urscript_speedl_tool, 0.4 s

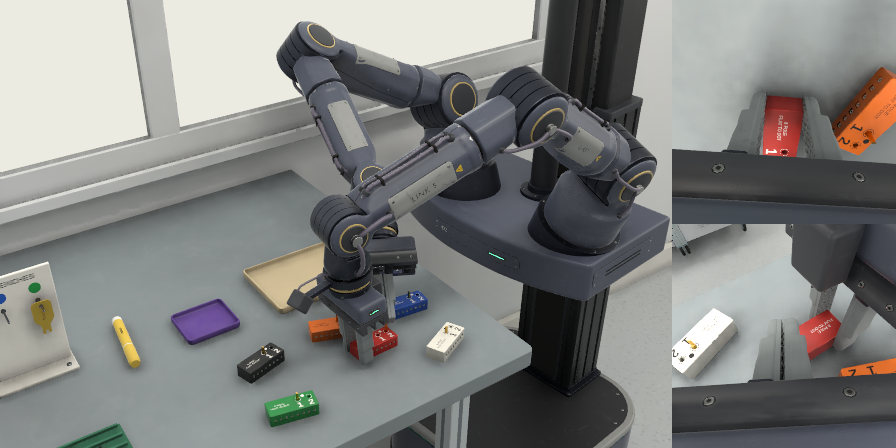R 57 732 982, 7 49 -87, -100 0 -8, 1. L 12 769 947, 9 99 6, -57 0 82, 29. Camera 784, -1 50 86, 100 3 0

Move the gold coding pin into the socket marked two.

speedl(in_tool([0.028, 0.031, -0.050, 0.18, 0.01, 0.31]), a=5) # right
rq_move(254) # right
speedl(in_tool([0.000, 0.000, 0.000, 0.00, 0.00, 0.00]), a=5) # left
rq_move(255) # left
